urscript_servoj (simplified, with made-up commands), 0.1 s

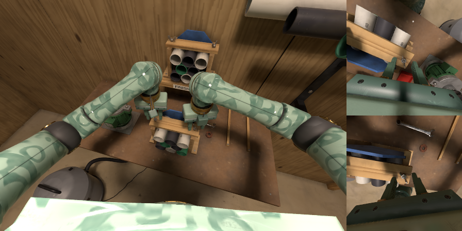R joints 60 22 -71 103 104 -126 105, 411 -70 187, 1 0 -100, 19 -98 0, 41. L joints 49 18 -52 96 103 -142 -67, 450 100 189, 1 0 -100, -3 100 0, 40. Torso joints 416. Base. Head 3 54. Camera 115 4 663, 59 3 -81, 5 -100 0
right: servoj([1.0410, 0.3847, -1.2306, 1.7895, 1.8117, -2.1942, 1.8405])
right: rq_move(161)
left: servoj([0.8636, 0.3150, -0.9039, 1.6840, 1.7924, -2.4795, -1.1713])
left: rq_move(161)
set_torso([0.416])
set_base([0.000, 0.000, 0.0000])
set_head([0.0537, 0.9424])

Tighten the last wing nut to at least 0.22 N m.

right: servoj([1.0828, 0.4482, -1.2347, 1.8883, 1.9014, -2.2297, 1.8429])
left: servoj([0.9509, 0.4151, -0.9713, 1.7533, 1.9090, -2.4509, -1.0544])
set_head([0.0565, 0.9436])
